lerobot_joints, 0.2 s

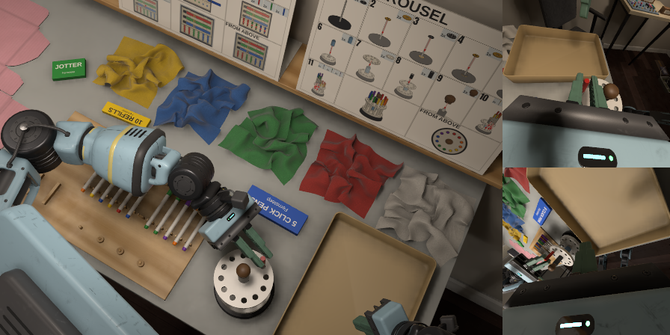R joints 122 31 -79 63 -66 89 -141, 625 -159 169, -10 51 -86, -11 -86 -50, 0. L joints 117 45 -87 101 123 -39 -41, 557 49 166, 14 -85 -50, -99 -17 1, 14. Torso joints 353. Base. Camera 380 -150 1163, 25 33 -91, 80 -60 0
{"right_j1.pos": 121.5, "right_j2.pos": 30.9, "right_j3.pos": -78.8, "right_j4.pos": 63.0, "right_j5.pos": -65.7, "right_j6.pos": 89.0, "right_j7.pos": -141.4, "right_grip.pos": 0, "left_j1.pos": 117.3, "left_j2.pos": 44.6, "left_j3.pos": -87.5, "left_j4.pos": 100.8, "left_j5.pos": 122.5, "left_j6.pos": -38.7, "left_j7.pos": -41.0, "left_grip.pos": 13, "t1.pos": 353.4, "forward.pos": 0.0, "left.pos": 0.0, "turn_left.pos": 0.0}

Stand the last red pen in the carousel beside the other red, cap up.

{"right_j1.pos": 121.5, "right_j2.pos": 31.0, "right_j3.pos": -78.8, "right_j4.pos": 63.1, "right_j5.pos": -65.7, "right_j6.pos": 89.0, "right_j7.pos": -141.3, "right_grip.pos": 0, "left_j1.pos": 118.4, "left_j2.pos": 45.2, "left_j3.pos": -87.1, "left_j4.pos": 101.1, "left_j5.pos": 122.7, "left_j6.pos": -39.6, "left_j7.pos": -39.8, "left_grip.pos": 13, "t1.pos": 353.4, "forward.pos": -0.1, "left.pos": -0.1, "turn_left.pos": 0.0}
